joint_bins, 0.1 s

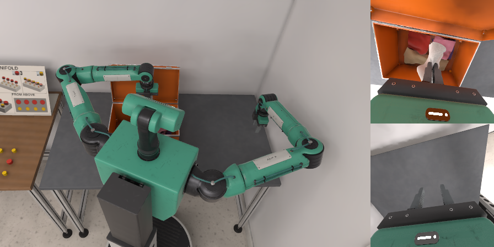R joints 108 51 -118 91 -79 76 -77, 634 -357 185, 1 0 -100, -92 -39 -1, 42. L joints 93 54 -83 123 94 -97 93, 483 230 257, 4 1 -100, 42 -91 1, 4. Torso joints 704. Base. Camera -424 -269 1329, 61 19 -77, 38 -92 8

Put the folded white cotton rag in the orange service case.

127 128 128 128 127 126 128 97 125 136 127 131 124 131 123 11 131 128 128 128
